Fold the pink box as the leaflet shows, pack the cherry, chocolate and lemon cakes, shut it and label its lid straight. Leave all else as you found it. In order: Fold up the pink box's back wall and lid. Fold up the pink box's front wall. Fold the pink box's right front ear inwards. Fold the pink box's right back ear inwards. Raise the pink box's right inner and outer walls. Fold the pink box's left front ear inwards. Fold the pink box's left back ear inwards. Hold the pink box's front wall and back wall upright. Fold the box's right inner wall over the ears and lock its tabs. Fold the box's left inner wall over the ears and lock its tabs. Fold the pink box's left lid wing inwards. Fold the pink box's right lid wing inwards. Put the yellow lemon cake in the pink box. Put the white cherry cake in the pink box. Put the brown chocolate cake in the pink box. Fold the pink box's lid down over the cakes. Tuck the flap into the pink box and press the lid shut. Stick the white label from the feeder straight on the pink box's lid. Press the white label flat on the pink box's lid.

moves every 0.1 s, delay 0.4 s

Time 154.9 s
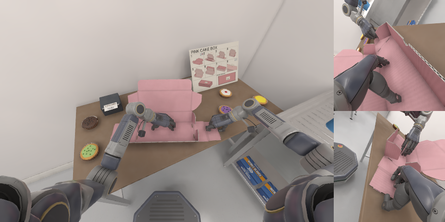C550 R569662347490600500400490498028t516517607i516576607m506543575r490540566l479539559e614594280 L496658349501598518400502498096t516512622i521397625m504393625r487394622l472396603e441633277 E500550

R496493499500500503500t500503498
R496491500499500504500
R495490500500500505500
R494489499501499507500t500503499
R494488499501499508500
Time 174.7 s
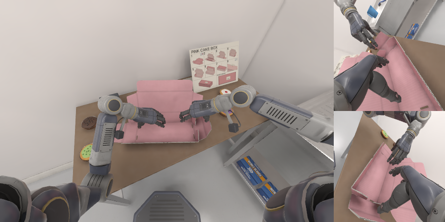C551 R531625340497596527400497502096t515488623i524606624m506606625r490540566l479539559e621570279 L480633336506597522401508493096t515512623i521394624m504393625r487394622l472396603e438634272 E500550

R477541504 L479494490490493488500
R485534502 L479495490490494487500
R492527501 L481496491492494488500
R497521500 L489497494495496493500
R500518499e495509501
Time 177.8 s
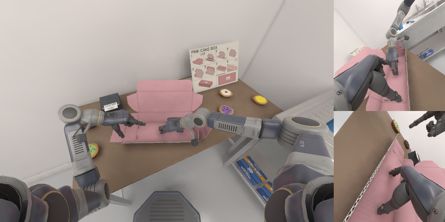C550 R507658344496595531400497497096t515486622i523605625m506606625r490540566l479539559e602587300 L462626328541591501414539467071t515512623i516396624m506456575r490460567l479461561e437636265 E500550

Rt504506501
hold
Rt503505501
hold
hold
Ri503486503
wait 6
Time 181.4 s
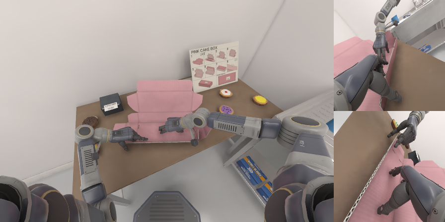C550 R507658344496595531400497498096t515486622i524605624m506606625r490540566l479539559e602587301 L462653323541591501414539467070t516511623i516396624m506456574r490460566l479461560e445639251 E500550

L500501501
L494496510
L488491521500501499500
L492485526502504497500
L500482526504508494500
L510483523506511493500t499499500
L518486518507512493500
Ri503486503 L526489511506509494500
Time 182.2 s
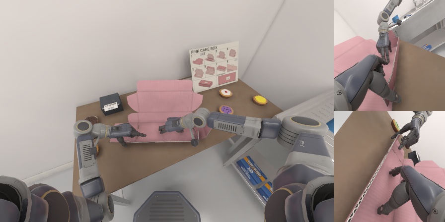C550 R507658344496595531400497498096t515486622i524605624m506606625r490540566l479539559e602587301 L459651329541591501414539468072t515513622i516396624m506456574r490460566l479461560e442638256 E500550

L530493504504506496500t499498500
L530498496502503498500t500497500
L529502489501501499500t500496501
L525506484t501495501
L519509482t501495502
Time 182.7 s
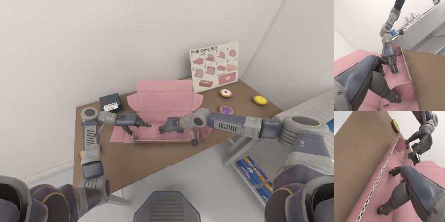C550 R507658344496595531400497498096t515486622i524605624m506606625r490540566l479539559e602587300 L469643338552585501415552489072t515513622i516396624m506456574r490460566l479461560e437635268 E500550

L510507488
hold
L490497509t501499500
L478491520
L468489520499499500500t501501499
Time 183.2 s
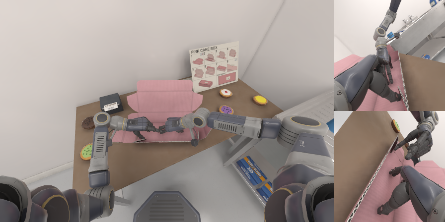C550 R507658344496595531400497498096t515486622i524605624m506606625r490540566l479539559e602587301 L482645331553585502415553491068t515509623i516396624m506456574r490460566l479461560e442637261 E500550

L462490513498498501500t500504500
L460493505495494501500t500505500
L459495500491490501500
L458497497489488501500
L459498497488487500500
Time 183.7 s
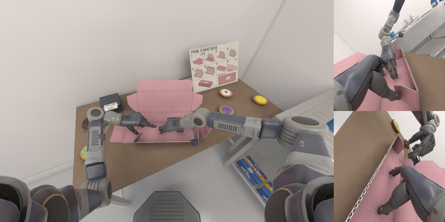C550 R507658344496595531400497498096t515486622i524605624m506606625r490540566l479539559e602587301 L472642337553585501416553490066t516508623i516396624m506456574r490460566l479461560e439635267 E500550

L462498498488487500500
L466499500488488502500
L473501503488488503500
L480502506488488504500
L485503508489487505500
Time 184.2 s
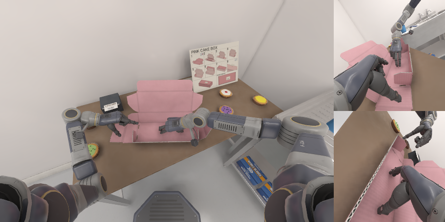C550 R507658344496595531400497498096t515486622i524605624m506606625r490540566l479539559e602587301 L449639337553585496420548463071t516512623i516396624m506456574r490460566l479461560e434634270 E500550

L488503509489487505500
L490504510489488505500
L492505511489488506500
L494505511489488506500
L495504511489488506500
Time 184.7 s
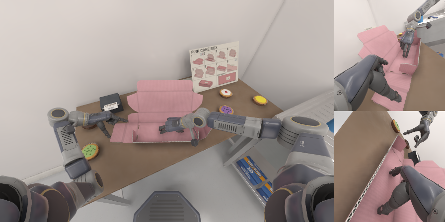C550 R507658344496595531400497498096t515486622i524605624m506606625r490540566l479539559e602587301 L436640339549587489430532436071t516512623i516396624m506456574r490460566l479461560e430632271 E500550

L495505512489488506500e494497505
L495505512489488507500
L496505512489488507500
L499506513490488507500
L503507512490488507500
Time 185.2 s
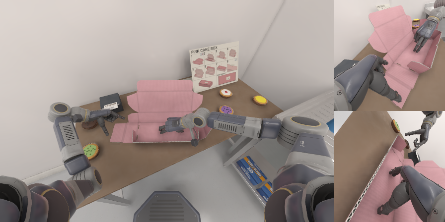C550 R507658344496595531400497498096t515486622i524605624m506606625r490540566l479539559e602587301 L432642345543588481445508417071t516512623i516396624m506456574r490460566l479461560e428631274 E500550

L506507513490488507500
L509509514491488508500
L512510514491488508500
L509506509494492506500
hold
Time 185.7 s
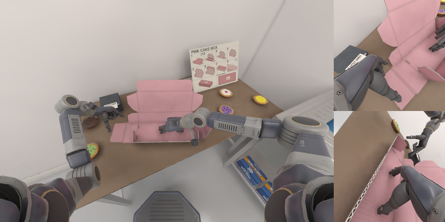C550 R507658344496595531400497498096t515486622i524605624m506606625r490540566l479539559e602587301 L431646351537588471467484407071t516512623i516396624m506456574r490460566l479461560e427629278 E500550

L500500500
hold
hold
hold
hold
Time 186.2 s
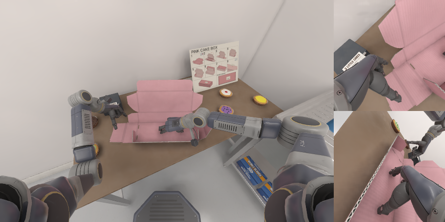C550 R507658344496595531400497498096t515486622i524605624m506606625r490540566l479539559e602586301 L435649356533588467483471406071t516512623i516396624m506456574r490460566l479461560e428628281 E500550

L501501499
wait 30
L513500501
L524500501500501499500
L516500495503505496500
L503500489507509494500
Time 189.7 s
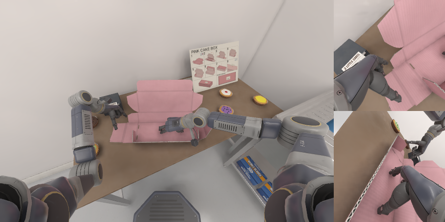C550 R507658344496595531400497498096t515486622i524605624m506606625r490540566l479539559e602587300 L435649356533589467482471406071t516512623i516396624m506456574r490460566l479461560e429628281 E500550

L495499487509511492500
L494500487509512492500
L496501489509512492500
L498502491509512492500
L499502492510512492500
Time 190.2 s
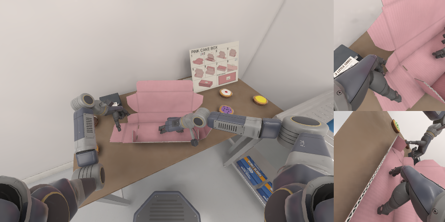C550 R507658344496595531400497498096t515486622i524605624m506606625r490540566l479539559e602586300 L441649353535589470472480406071t516512623i515395624m506456574r490460566l479461560e431630278 E500550

L501502492510512493500i500499500
L509502490510512496500
L517500489511510498500i500499500
L525500493510507502500
L529501499508503506500
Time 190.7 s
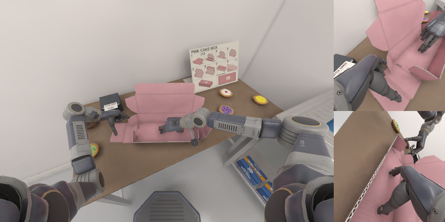C550 R507658344496595531400497498096t515486622i524605624m506606625r490540566l479539559e602587300 L440649348543588478449503414071t516512623i515395624m506456574r490460566l479461560e431632273 E500550

L528503507506501507500
L524505513504501506500
L519508516503501504500i501497499
L515510516503501503500i501497499
L508507510
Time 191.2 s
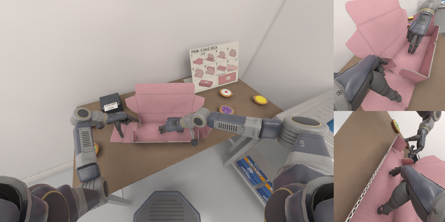C550 R507658344496595531400497498096t515486622i524605624m506606625r490540566l479539559e602587301 L451650345537592488438515423071t516512623i514396624m506456574r490460566l479461560e436635267 E500550

L500501502i501497499
L491494490498499498500
L481489482497499496500i500497499
L473491482495499494500i499498499
L469495487494499493500i499499500
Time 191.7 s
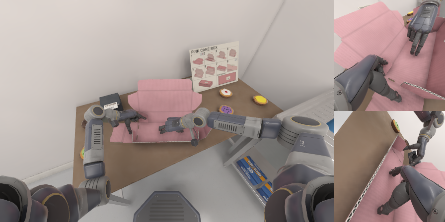C550 R507658344496595531400497498096t515486622i524605624m506606625r490540566l479539559e602587301 L459653352531595492436515425071t516512623i516395624m506456574r490460566l479461560e437635268 E500550

L467496496494499493500i499501500
L468497503494500493500
L479499503
L493500501499500499500
hold
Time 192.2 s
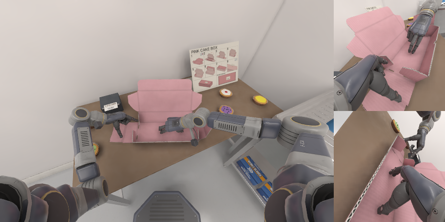C550 R507658344496595531400497498096t515486622i524605624m506606625r490540566l479539559e602587301 L447649345540590486439515422072t516512623i516393623m506456574r490460566l479461560e435635267 E500550

hold
hold
hold
hold
hold
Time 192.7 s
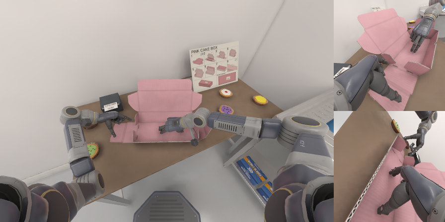C550 R507658344496595531400497498096t515486622i524605624m506606625r490540566l479539559e602587301 L440648345545587482440515422072t516512623i515394623m506456574r490460566l479461560e431632272 E500550

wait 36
L503502499498495496500
L505504497495490492500
L506505496495489490500
L507504496496489490500
L507504496495488490500
L507505496495488490500
L506505496495489490500
